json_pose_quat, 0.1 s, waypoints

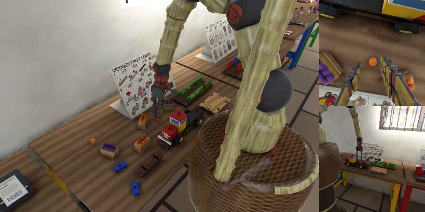R 555 2 62, 1 0 -100, -50 87 0, 44. Base. Camera -237 570 871, 64 -46 -62, -55 -83 4
{"arm": {"position": [0.555, 0.002, 0.062], "rotation": [0.004, -0.258, 0.966, 0.001], "gripper": 0.044}, "base": [0.000, 0.000, 0.000]}

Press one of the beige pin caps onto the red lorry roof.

{"arm": {"position": [0.556, 0.006, 0.039]}, "base": [0.000, 0.001, 0.000]}
